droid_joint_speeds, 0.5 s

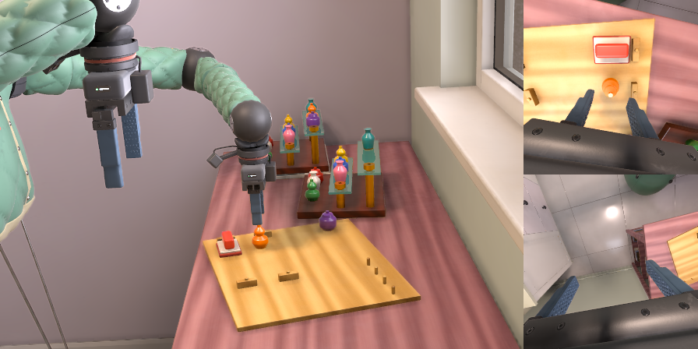R joints 145 87 -121 123 -75 108 -143, 524 -526 1180, 0 0 -100, 0 100 0, 110. L joints 76 45 -88 120 77 -88 73, 641 128 848, 0 0 -100, 3 100 0, 54. Torso joints 638. Base. Camera 754 -1462 1463, -6 95 -31, 100 4 -7

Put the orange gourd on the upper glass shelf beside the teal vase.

[0.00, 0.00, 0.00, 0.00, 0.00, 0.00, 0.00, 0.00, -0.07, -0.01, -0.03, -0.03, -0.08, 0.05, -0.01, 0.51, 0.000, 0.000, 0.000, 0.000]
